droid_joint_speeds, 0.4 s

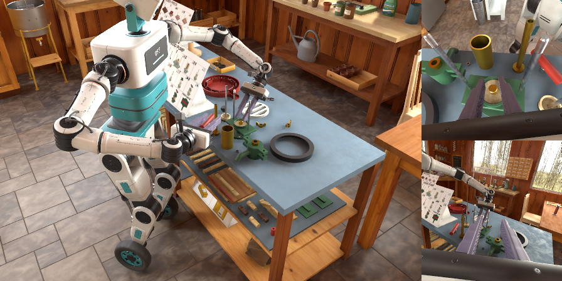R joints 65 81 -75 99 -10 62 -96, 444 -219 337, 16 98 -14, 99 -16 0, 40. L joints 73 48 -96 70 -47 76 -105, 454 198 92, -28 -65 -70, -92 40 0, 30. Torso joints 385. Base. Camera 785 -1251 1037, -26 77 -59, 95 31 -1

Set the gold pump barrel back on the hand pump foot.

[0.01, 0.00, 0.00, 0.00, 0.00, 0.00, 0.01, 0.69, 0.50, 0.19, 0.04, 0.37, 0.09, 0.25, 0.46, 0.77, -0.002, 0.000, 0.000, 0.000]
